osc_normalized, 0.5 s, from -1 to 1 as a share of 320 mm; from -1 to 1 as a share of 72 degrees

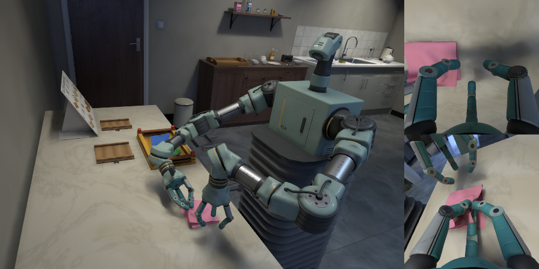R 531 16 39, -20 88 -42, 68 -18 -71, 0, tips 0 -8 149, 5 6 147, -6 5 149. L 490 127 54, 0 0 -100, -49 87 0, 50, tips 0 33 146, 29 -16 146, -29 -16 146. Base. Camera 867 716 693, -42 -80 -43, -90 42 9

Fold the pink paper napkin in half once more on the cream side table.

[0.007, -0.004, -0.011, -0.015, 0.020, -0.005, 1.00, 0.000, 0.000, 0.000, 0.000, 0.000, 0.000, 0.000, 0.000, 0.000, -0.044, -0.167, -0.092, 0.000, 0.000, 0.000, 0.29, 0.000, 0.000, 0.000, 0.000, 0.000, 0.000, 0.000, 0.000, 0.000, 0.000, 0.000, 0.000]
